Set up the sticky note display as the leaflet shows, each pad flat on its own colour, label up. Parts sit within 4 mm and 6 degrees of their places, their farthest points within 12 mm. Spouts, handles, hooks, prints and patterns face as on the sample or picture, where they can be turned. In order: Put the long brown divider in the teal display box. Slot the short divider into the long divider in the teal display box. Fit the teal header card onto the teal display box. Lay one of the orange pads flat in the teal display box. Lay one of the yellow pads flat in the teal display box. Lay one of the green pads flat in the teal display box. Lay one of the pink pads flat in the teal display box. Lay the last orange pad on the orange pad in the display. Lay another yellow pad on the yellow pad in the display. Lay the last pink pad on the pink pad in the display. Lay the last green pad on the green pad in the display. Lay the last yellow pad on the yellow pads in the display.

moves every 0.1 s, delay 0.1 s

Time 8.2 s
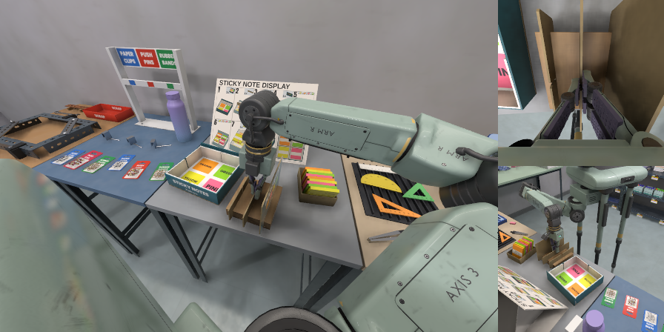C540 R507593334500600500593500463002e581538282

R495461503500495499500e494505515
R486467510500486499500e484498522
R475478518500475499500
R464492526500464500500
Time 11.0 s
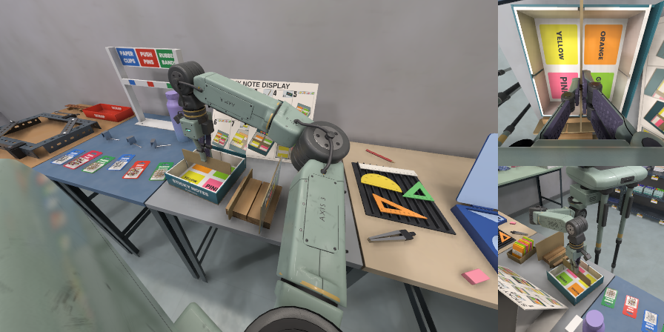C540 R463586365500600499544500590002e538551323

R500505500
R501512500
R501521500
R500527500
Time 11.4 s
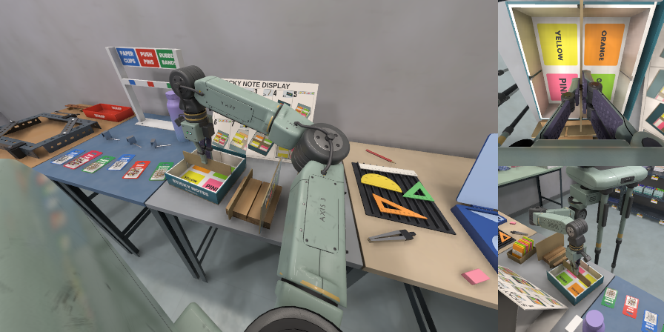C540 R463590365501600499544500590002e539552323

R500522500
R500513500
R500506500
R500504500500500500500
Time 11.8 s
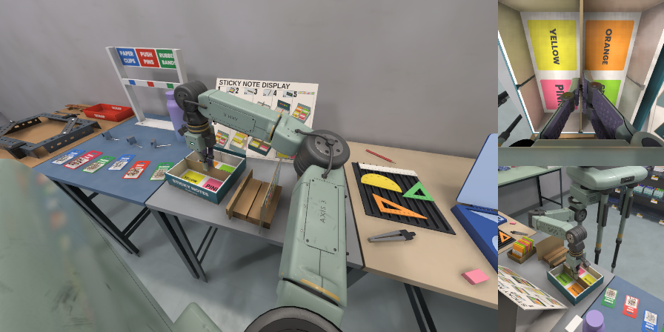C540 R463597365500600500544500590002e541556324

hold
hold
R500504500500500500512
hold
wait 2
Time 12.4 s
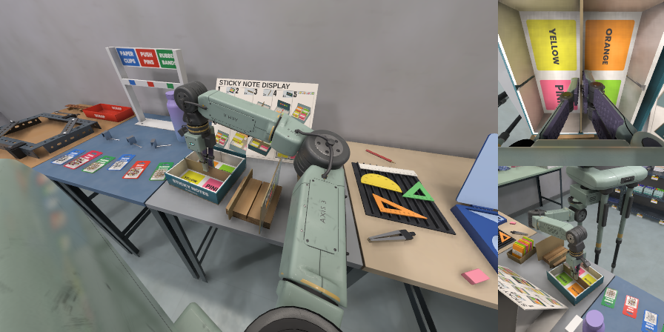C540 R463598365500600500544500590009e541557324

hold
hold
R500495500500500500508
R500487500
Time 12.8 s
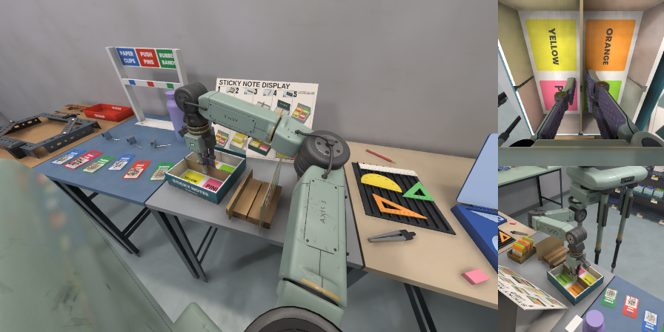C540 R463598365500600500544500590018e541557324

R500481500
R500479500
R500483500
hold
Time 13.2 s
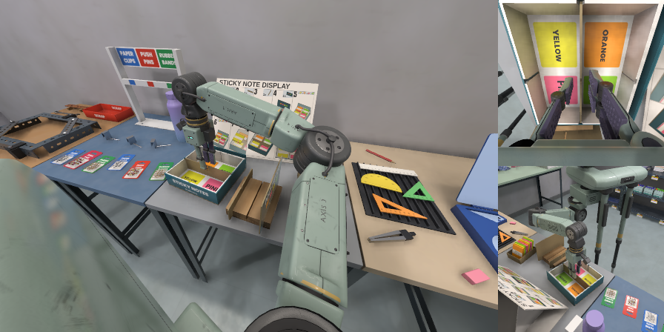C540 R463591365500600500544500590026e540553323

hold
hold
hold
R506499497503507499504
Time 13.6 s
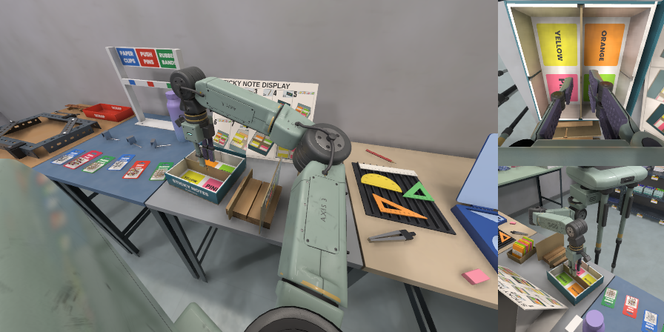C540 R463589365500600500544500590026e539552323

R514498494508516498500
R523497489514527497500e527487484
R530497485519535498500e533482477
R533496483523539500500e535477471
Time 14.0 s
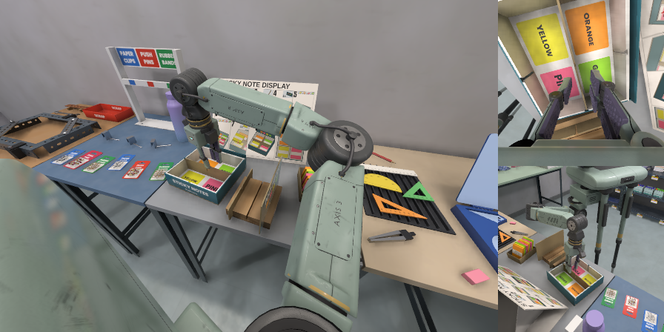C540 R471588361506599515569485571030e546549319

R533495483523539503500e531478470
R533496482524538507500e530491475
R533496483525536509500e528502480
R533496484526535512500e526500478
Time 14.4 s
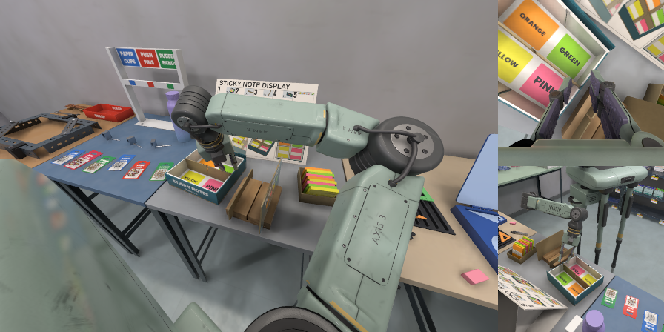C540 R484587354516590541594474521030e561542307

R532496484526533513500e523495475
R524497487521524511500e516495481
R516498491514516508500
R509499496507509505500
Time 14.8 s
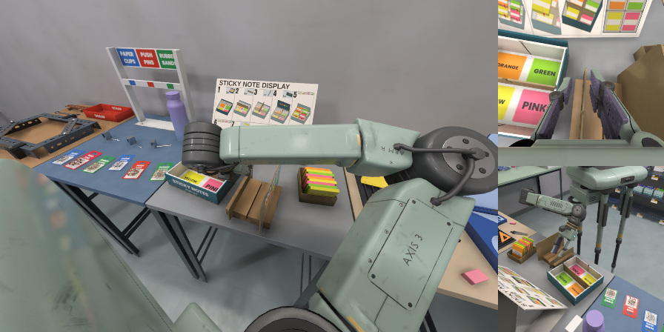C540 R497585347525573564594496467030e571541297

hold
R500500500
hold
R500502500500500500490
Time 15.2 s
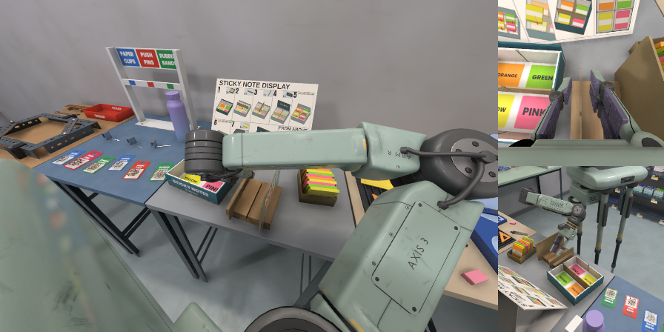C540 R499585346527571565593500462030e572541295

R500509500
R500517501500499500484
R499523501
R500524500
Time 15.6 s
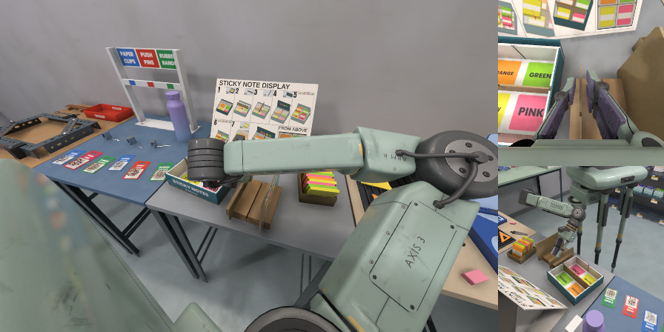C540 R499590347526571565593500463014e573542296

R500515499
hold
R500500500
R500500500500500500486
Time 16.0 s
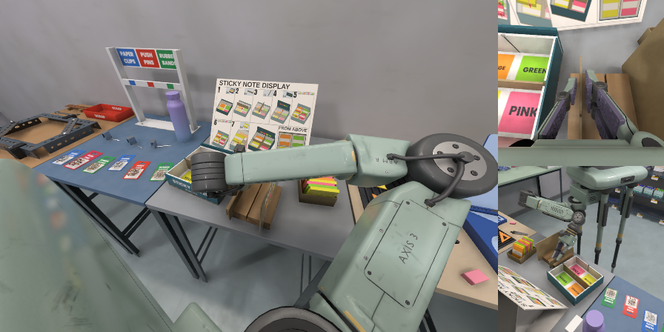C540 R499596347526571566593500463014e572544298

hold
hold
hold
hold
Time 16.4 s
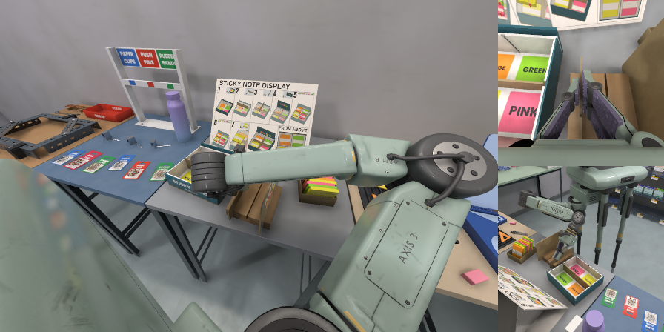C540 R499596346526571566593500463003e572544298

hold
hold
hold
R500497501496500501500
R500494501491500503500
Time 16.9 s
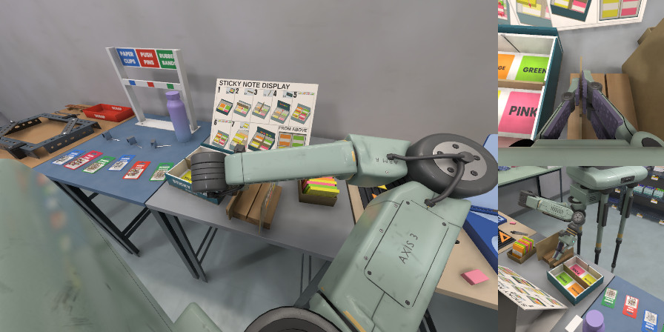C540 R499596346526571565593500463002e572544297

R500491500484501506500
R500489500478501509500
R500489501475500510500
R501491501475500510500
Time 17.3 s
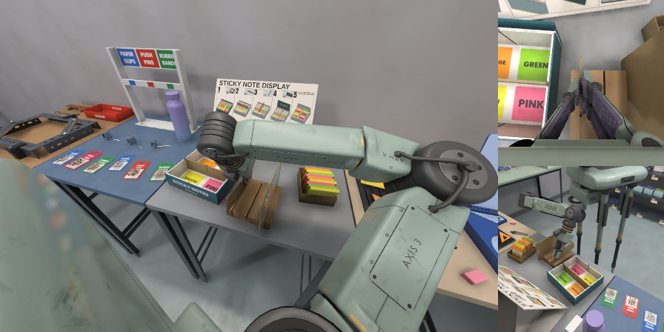C540 R499592347520586548593500462002e574547297

R501494502476500510500
R501496502476500509500e496502505
R501498503476500509500e494501507
R501499503476500509500
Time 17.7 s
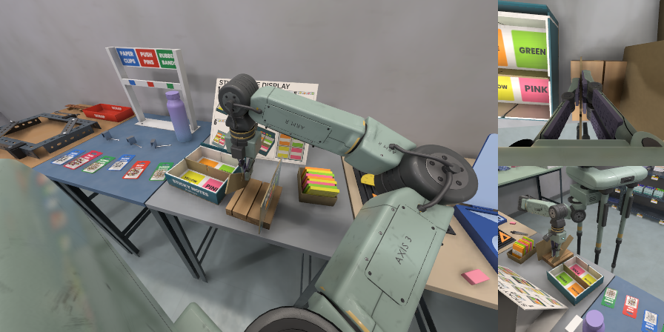C540 R499589347505599512593500463002e574550300

R501502503476500510500e491505511
R501504503476500510500e491502509
R501504502476500509500e489503511
R501507501476500509500e489507513
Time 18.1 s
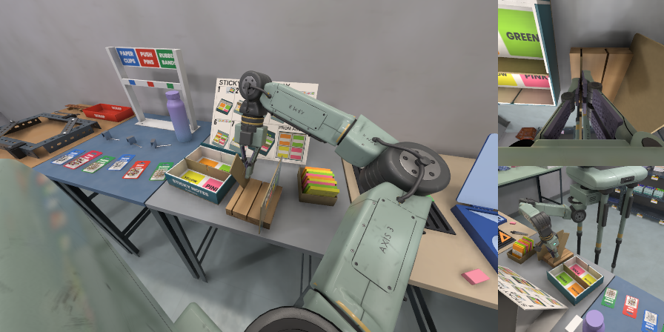C540 R500589349488595470593500463002e570552305

R501509501477500509500e489509513
R500511501478500509500e487508514
R500509500482500507500e489504510
R500506500489500504500e493503506
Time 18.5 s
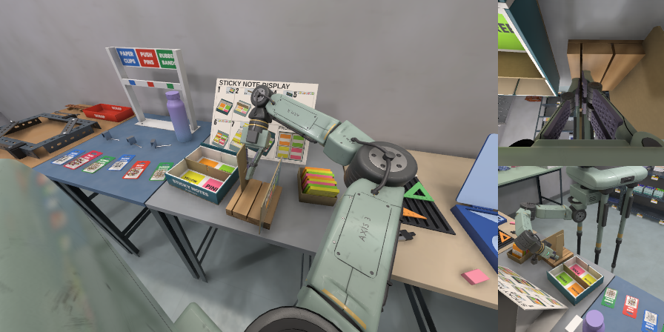C540 R500593349476576440593500463002e564556311

R500504499495500502500
hold
R500502500
hold
hold
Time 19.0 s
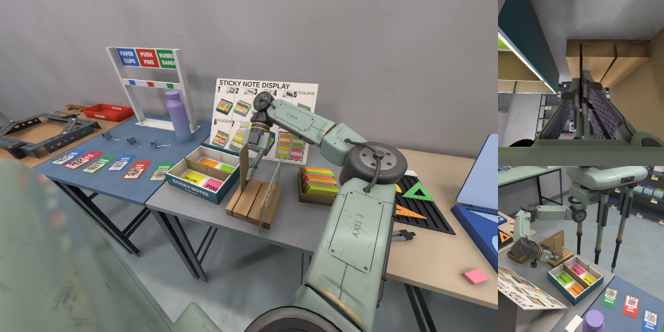C540 R500594349474570434593500463002e563557313

R500502500500500499520
hold
hold
hold
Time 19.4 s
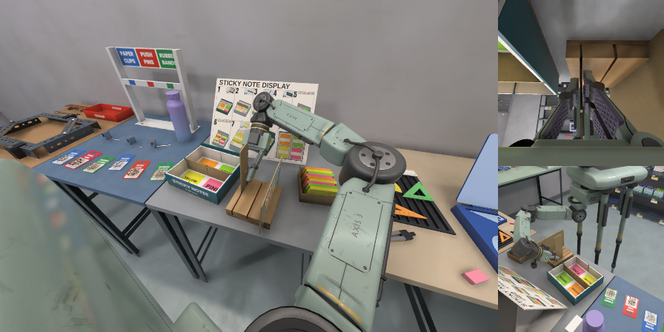C540 R500594349474570434593499463008e562557313

hold
hold
R501498502503500499500
R502496505507500498500
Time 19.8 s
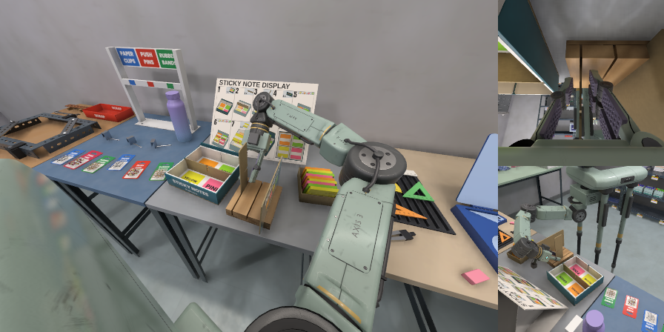C540 R500594349474570434593499463026e562557313

R504492509514500495500
R506489513520500492500
R506485516525500490500
R507484518527500489500
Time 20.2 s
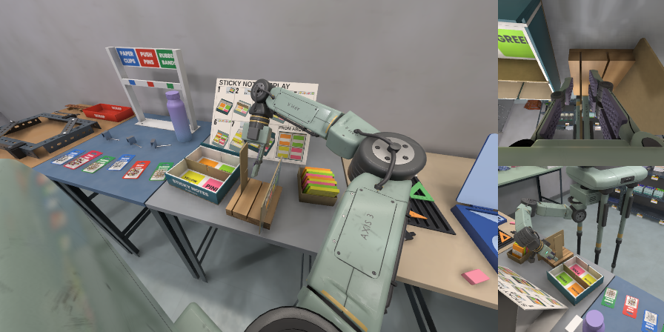C540 R502590354482587454593500463026e563550309

R506484516526500490500e506477482
R505484512526500490500e510487483
R501484503526500490500e514496484
R496482491527500489500e516501485
